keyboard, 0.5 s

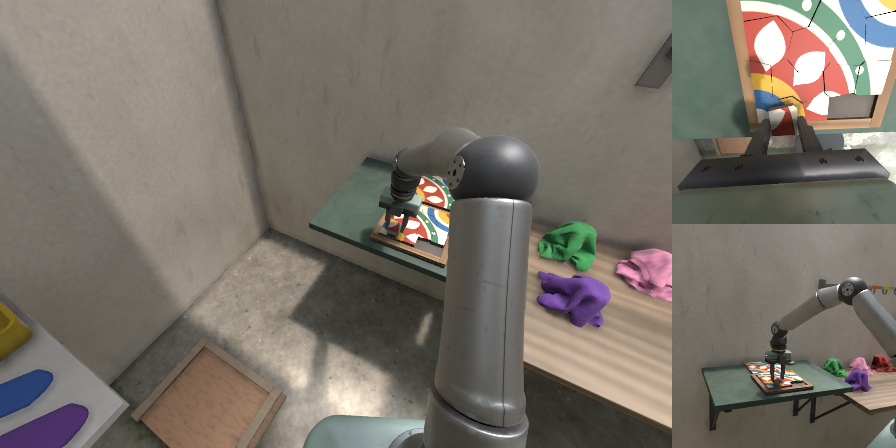R 183 598 606, 0 100 0, 90 1 -44, 38. Camera 665, 0 70 72, 100 0 0

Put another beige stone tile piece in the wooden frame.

> d75 f4 s37 e1 x5
